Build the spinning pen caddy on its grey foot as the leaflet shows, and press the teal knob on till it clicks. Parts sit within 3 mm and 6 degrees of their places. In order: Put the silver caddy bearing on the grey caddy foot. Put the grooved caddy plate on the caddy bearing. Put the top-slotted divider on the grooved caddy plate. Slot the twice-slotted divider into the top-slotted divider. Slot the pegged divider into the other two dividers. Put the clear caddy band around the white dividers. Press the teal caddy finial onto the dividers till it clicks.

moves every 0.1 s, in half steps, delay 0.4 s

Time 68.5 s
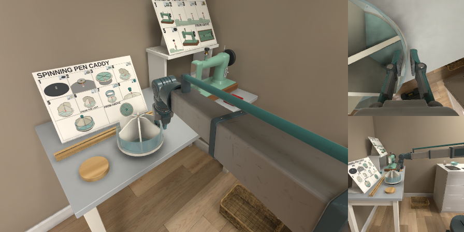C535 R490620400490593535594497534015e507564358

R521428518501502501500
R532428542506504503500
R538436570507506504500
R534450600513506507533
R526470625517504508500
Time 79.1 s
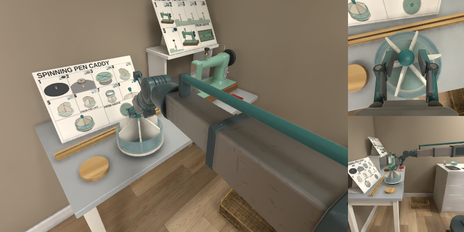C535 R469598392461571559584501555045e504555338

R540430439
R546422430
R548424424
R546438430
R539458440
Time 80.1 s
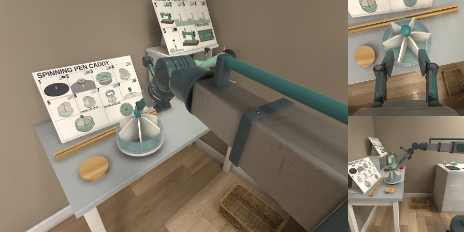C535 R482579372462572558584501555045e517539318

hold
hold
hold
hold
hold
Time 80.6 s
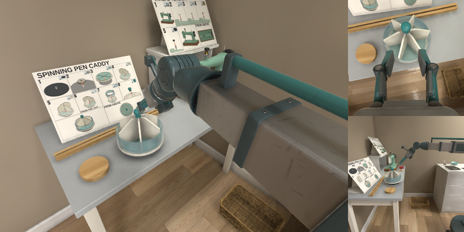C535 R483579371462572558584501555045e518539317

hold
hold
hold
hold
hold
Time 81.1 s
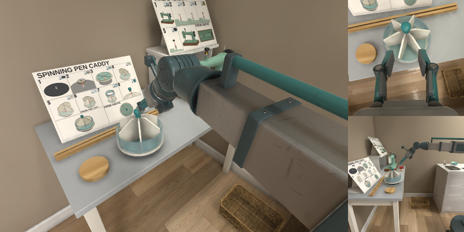C535 R483579371462572558584501555045e518539317

done
